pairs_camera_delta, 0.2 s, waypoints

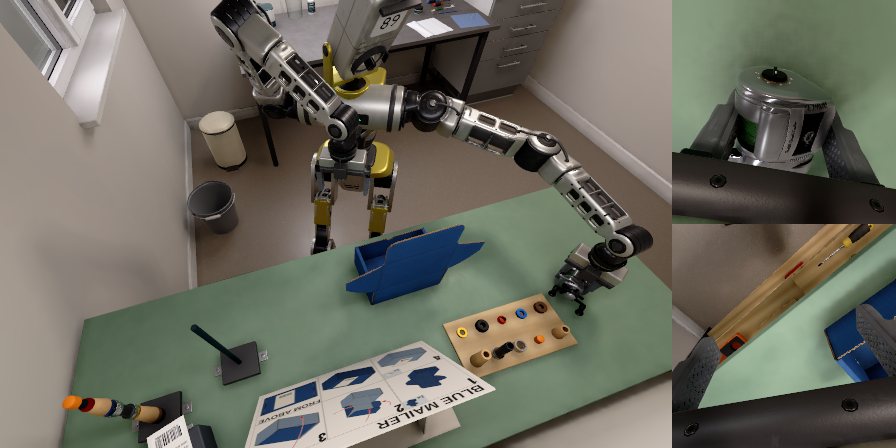R 21 -99 839, 4 58 81, 98 13 -14, 110. L 656 160 850, 3 58 81, 68 58 -44, 58. Base. Camera 828, -3 -58 -81

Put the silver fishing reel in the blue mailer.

R: position x=+0 y=+0 z=+0 | L: position x=-3 y=-21 z=-29 rotation rx=-0.1 ry=+0.0 rz=+0.0 grip=-10 | base forward=+0 left=+0 turn_left=+0.0
